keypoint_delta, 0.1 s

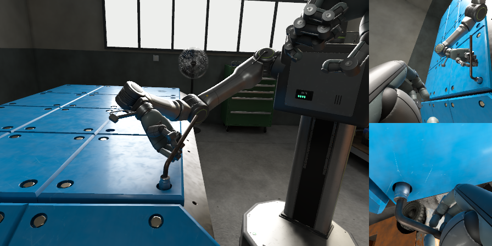R -4 277 637, 69 6 -72, 24 92 31, 5, tips 21 39 128, 22 72 130, 8 52 88, -11 48 79, -25 47 71. L 187 18 372, -54 84 -12, 58 26 -77, 19, tips 20 -30 128, 20 -82 130, 7 -52 88, -12 -48 78, -26 -47 71. Camera 398, 1 29 96, 100 -4 0

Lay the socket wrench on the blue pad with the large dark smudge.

R500500500501504501499496499t500502500i500494500m500500499l500500500 L500500500502501497497499504t500501500i500500500m500500500r500500500l500500500
